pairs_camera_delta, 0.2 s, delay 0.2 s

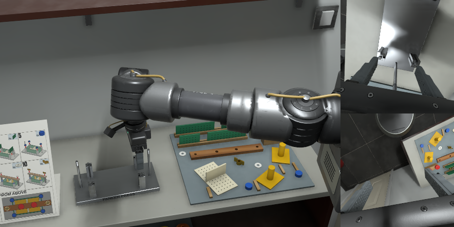R 609 -145 1237, 1 81 59, -100 0 2, 110. L -105 139 1434, 1 81 59, -25 -56 79, 78. Base. Camera 1066, -1 -81 -59

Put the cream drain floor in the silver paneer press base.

R: position x=+0 y=+0 z=+0 | L: position x=-25 y=+9 z=+4 rotation rx=+0.1 ry=-0.2 rz=+0.2 | base forward=+0 left=+0 turn_left=+0.0
